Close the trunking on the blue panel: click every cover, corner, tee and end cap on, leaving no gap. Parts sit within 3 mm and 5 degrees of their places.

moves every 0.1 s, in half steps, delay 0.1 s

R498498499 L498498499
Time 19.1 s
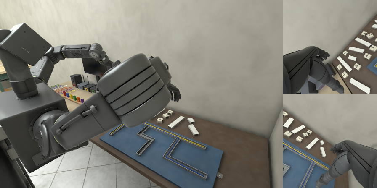C525 R526579394500600500570500571081t513490603i518589604m503590605r489590602l476588586e497523303 L451571482500600500430500429080t513510603i518411604m503410605r489410602l476412586e358530470

R498496499 L498496499
R498488499e501488503 L498488499e502490501
R498476499e501476503 L498478499e502478501
R496462498e501462503 L497464497e502462501
R497452497e501452503 L497452497e502454501
R497440497e499446502 L496440498e503446499
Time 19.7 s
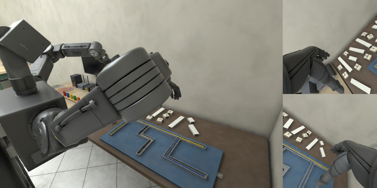C525 R526575394500600500570500571081t513490603i518589604m503590605r489590602l476588586e497520303 L451568482500600500430500429080t513510603i518411604m503410605r489410602l476412586e358527470

R499434497e499444502 L498432499e503444499
R498436499e499444502 L498436499e503444499
R498442499e500446504 L498442499e503446499
R498448499e501448503 L498448499e502450501
R498448499e501448503 L498448499e502450501
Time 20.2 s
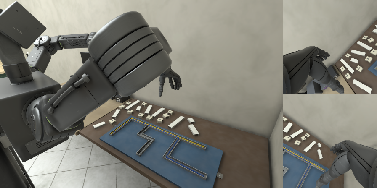C525 R526563394500600500570500571081t513490603i518589604m503590605r489590602l476588586e496508303 L451555482500600500430500429080t513510603i518411604m503410605r489410602l476412586e359515470

R498446499e501448503 L498446499e502450501
R498448499e501448503 L498448499e502448501
R498446499e501448503 L498446499e502448501
R498448499e501448503 L496448498e502448501
R496446498e501448503 L496446498e502448501
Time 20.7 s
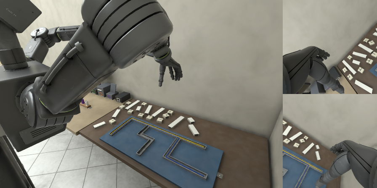C525 R526550394500600500570500571081t513490603i518589604m503590605r489590602l476588586e497495303 L451543482500600500430500429080t513510603i518411604m503410605r489410602l476412586e359502470

R497446497e501448503 L496448498e502448501
R497446497e501446503 L499446497e502448501
R498448499e501446503 L499448497e504448502
R498448499e500446504 L499446497e504448502
R498448499e500448504 L498448499e502448501
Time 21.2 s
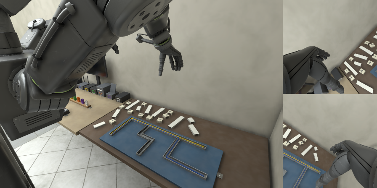C525 R526539394500600500570500571081t513490603i518589604m503590605r489590602l476588586e497484303 L451532482500600500430500429080t513510603i518411604m503410605r489410602l476412586e359491470

R498448499e501448503 L498450499e502450501
R496448498e501448503 L496448498e502448501
R496450498e503448503 L496450498e502448501
R497456497e503448503 L496456498e501450503
R499468497e503460503 L498468499e503462503
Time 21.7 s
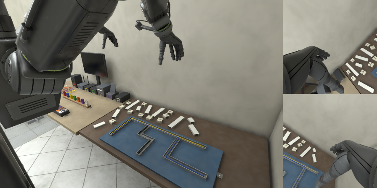C525 R526529394500600500570500571081t513490603i518589604m503590605r489590602l476588586e497473303 L451521482500600500430500429080t513510603i518411604m503410605r489410602l476412586e358480470

R498482499 L498482499e504478502
hold
hold
hold
hold
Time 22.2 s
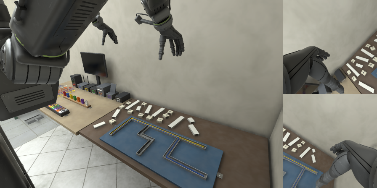C525 R526526394500600500570500571081t513490603i518589604m503590605r489590602l476588586e497470303 L451518482500600500430500429080t513510603i518411604m503410605r489410602l476412586e358477470

hold
B504498501
B512493504
B522487508
L508502501 B532481512
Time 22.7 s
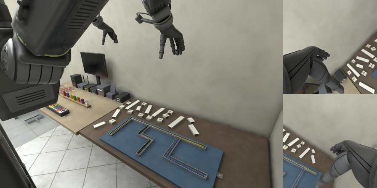C525 R529525397500600500569500572081t513490603i518589604m503590605r489590602l476588586e502470306 L453517484500600500431500428080t513510603i518411604m503410605r489410602l476412586e362477471

B541477515
B548473518
B552470519
B554469520
B554469519
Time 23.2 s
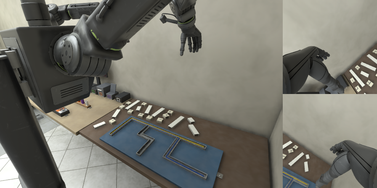C525 R552526412500600500565500576081t513490603i518589604m503590605r489590602l476588586e525470318 L471518495500600500435500424080t513510603i518411604m503410605r489410602l476412586e377477476

B552471519
B548473517
B541477515
B533481512
B524486509
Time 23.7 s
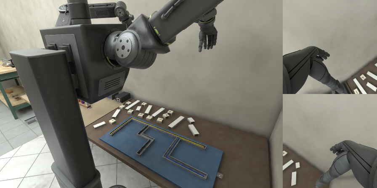C525 R577526431499600500560501580081t513490603i518589604m503590605r489590602l476588586e558470336 L491518508499600500440500420080t513510603i518411604m503410605r489410602l476412586e399477484

B514491506
hold
hold
hold
hold
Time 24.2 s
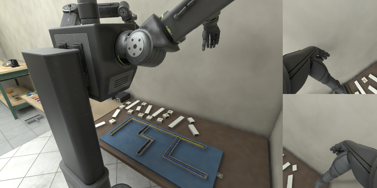C525 R579525433500600500559500581081t513490603i518589604m503590605r489590602l476588586e563470339 L492518509500600500441500419080t513510603i518411604m503410605r489410602l476412586e402477485

hold
hold
hold
hold
hold
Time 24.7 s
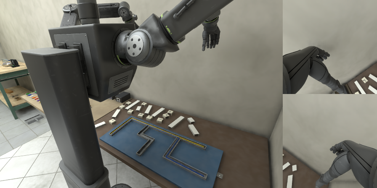C525 R579526434500600500559500581081t513490603i518589604m503590605r489590602l476588586e563470339 L493518510500600500441500419080t513510603i518411604m503410605r489410602l476412586e402477485

hold
hold
hold
hold
Lr500501500
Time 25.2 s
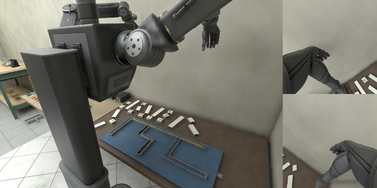C525 R579526434500600500559500581081t513490603i518589604m503590605r489590602l476588586e563470340 L493518510500600500441500419080t513510603i518411604m503410605r489410602l476412586e402477485

Li501500500r500515501l500505502
Li502500500m501500500r500540492l502528506
Lm502500500r502554468l506550491
Lr502540454l506549467
Lr502518465l502528461
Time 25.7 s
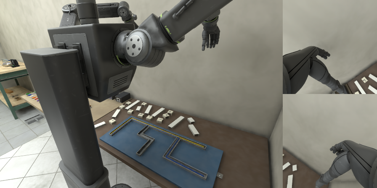C525 R579526434500600500559500581081t513490603i518589604m503590605r489590602l476588586e563470339 L492518510500600500441500419080t513510603i520411604m505410605r491464575l481461579e402477485

Ll501507472
hold
L497502497t500498501i500505501m500502500r500500496l501500496
L498524499t500493501i500510501m500508500
L500554500t500488501i500514501m500512500
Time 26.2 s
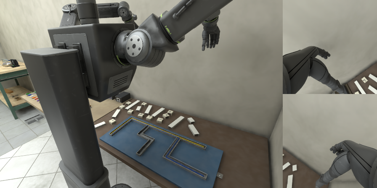C525 R579526434500600500559500581081t513490603i518589604m503590605r489590602l476588586e563470339 L492519510500600500441500419080t513509604i520416605m505413605r492466557l482468550e402477485

L503594503500498500500t500488501i500512500m500512500
L506624502i500510500m500512500e514540523
L507644503i500504500m500505500e520546526
L506652502t500497498i500503500m500505500e526550526
L506656502501498498500t500499500m500502500e532558526
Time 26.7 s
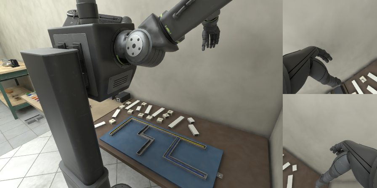C525 R579526434500600500559500581081t513490603i518589604m503590605r489590602l476588586e563470340 L494541511499600500442500419056t513496605i520429605m505427605r492467556l482468550e404484489

L506656502t500485499i500510499m500511498r500500498l500499499e537564526
L506656502t500498500i500501500m500502500r500500499l500499500e537576526
L505656504500498500500t500498499e535594525
L506656502i500495500l500500501
L505658504t500501500
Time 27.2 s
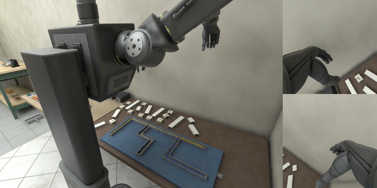C525 R579526434500600500559500581081t513490603i518589604m503590605r489590602l476588586e563470339 L496574512499600500442499418046t513491604i520432605m505431605r492467555l482467550e411498495

L505658504501498498500
L507658505e547596502
L507656505501496498500e552596496
L507654503e555598488
L506648502e551600482
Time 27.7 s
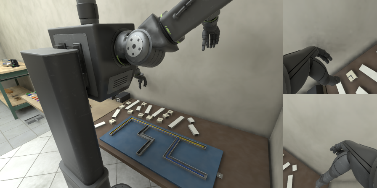C525 R579526434500600500559500581081t513490603i518589604m503590605r489590602l476588586e563470339 L497612513500600499444499417048t513491605i520430605m505431605r492467555l482467550e423523496

L505638504e547598476
L503616503e537586474
L503590503503498499500e532568474
L501556503
hold
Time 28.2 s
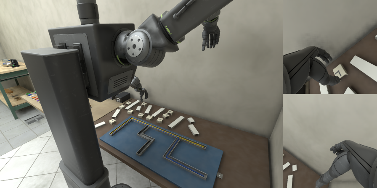C525 R579526434500600500559500581081t513490603i518589604m503590605r489590602l476588586e563470339 L499634513500600499444499417048t513491605i520430605m505431605r492467555l482467550e429538492

hold
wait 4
L497496501
hold
hold
hold
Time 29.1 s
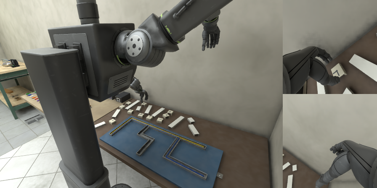C525 R579526434500600500559500581081t513490603i518589604m503590605r489590602l476588586e563470339 L499636514500600500445500417048t513491605i520430605m505431605r492467555l482467550e430540491

hold
L496502498
L496508498498498499500
L496512498
L496514498
L497514497
L497514497
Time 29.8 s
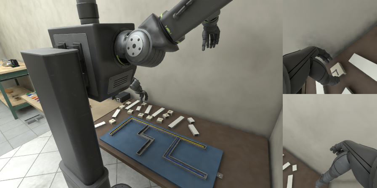C525 R579526434500600500559500581081t513490603i518589604m503590605r489590602l476588586e563470339 L498638514500600499445500416048t513491605i520430605m505431605r492467555l482467550e431541491

L498512499
L498512499
L498512499
L498514499
L498514499
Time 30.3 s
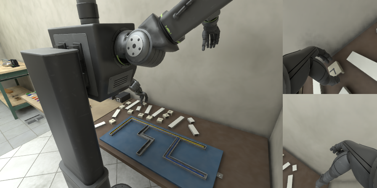C525 R579526434500600500559500581081t513490603i518589604m503590605r489590602l476588586e563470339 L498641514500600499445499416048t513491605i520430605m505431605r492467555l482467550e432544489

L498514499
L498512499
L497514497
L497514497
L498514499
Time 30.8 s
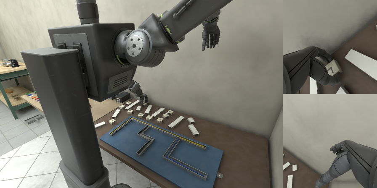C525 R579526434500600500559500581081t513490603i518589604m503590605r489590602l476588586e563470339 L498645514500600499445499416048t513491605i520430605m505431605r492467555l482467550e433547488

L498512499
L498498499
hold
L498498499m500499501
hold
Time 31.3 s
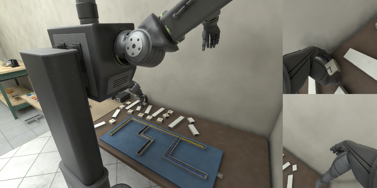C525 R579526433500600500559500581081t513490603i518589604m503590605r489590602l476588586e563470340 L498645514500600499445500416048t513491605i520430605m505431605r492467555l482467550e433547488

hold
hold
L496490498t500495500i500505500m500504500
L496482500502500501500m500505500
L497480501t500495500i500505500m500505500
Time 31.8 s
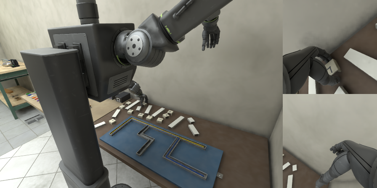C525 R579526433500600500559500581081t513490603i518589604m503590605r489590602l476588586e563470339 L498644514500600499445500416044t513489605i520432605m505432606r492467555l482467550e432546488

Lt500496500i500505500m500505500
Lt500496500i500505500m500505500
Lt500496500m500505500
Lt500501500i500504500m500505500
Lt500496499i500501500m500502499
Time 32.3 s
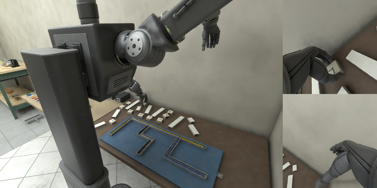C525 R579526434500600500559500581081t513490603i518589604m503590605r489590602l476588586e563470339 L498642514500600500445500416034t513485605i520438605m505439606r492467555l482467550e431545489

Lt501486497i500505499m500505498r500499498l500500498
Lt502476494i499507498m500508496r500500497
Lt502476494i499509498m500510497l501500498
Li499511497m500512496r500500498l501499498
Lt501478494r500500498
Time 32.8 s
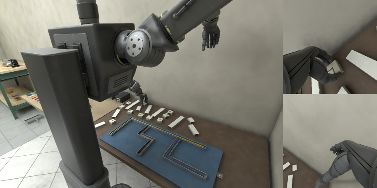C525 R579526434500600500559500581081t513490603i518589604m503590605r489590602l476588586e563470339 L498642514500600500445500416031t513483604i520439605m505439605r492466553l482467548e431545489

L497500497r500500498l500500498
Li499511498r500500498l500500498
hold
Lr500500498l500500498
hold
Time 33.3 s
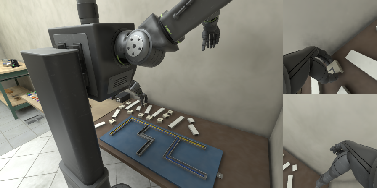C525 R579526434500600500559500581081t513490603i518589604m503590605r489590602l476588586e563470339 L498642514500600500445500416031t513483604i520440605m506440605r492466549l482466545e431546489

hold
L498492499r500499499l500499499
L498480499
L498466499
L496456498498504499500
L496450488494518504500r500499499l500499499
